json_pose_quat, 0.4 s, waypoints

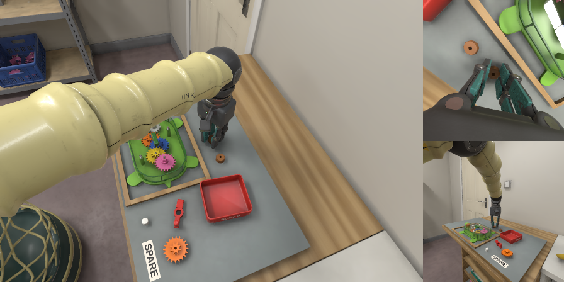R 899 -215 45, 0 0 -100, -41 91 0, 21. Camera 668 -559 594, 32 49 -81, 88 -48 6
{"arm": {"position": [0.899, -0.215, 0.045], "rotation": [0.001, -0.211, 0.978, -0.001], "gripper": 0.021}}

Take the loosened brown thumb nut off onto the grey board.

{"arm": {"position": [0.899, -0.216, 0.038], "gripper": 0.000}}
